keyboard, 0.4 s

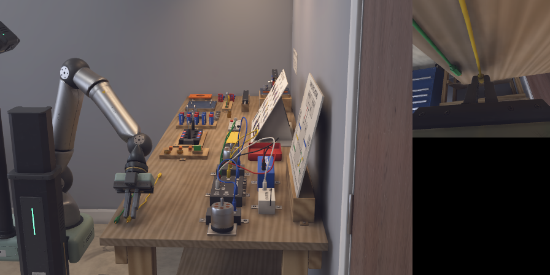R -230 638 1541, -9 73 -68, 99 -3 -16, 10. Base. Camera 670, 0 26 97, 100 2 0

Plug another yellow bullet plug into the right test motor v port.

> d30 r59 w5 i11 e13 l14 x10
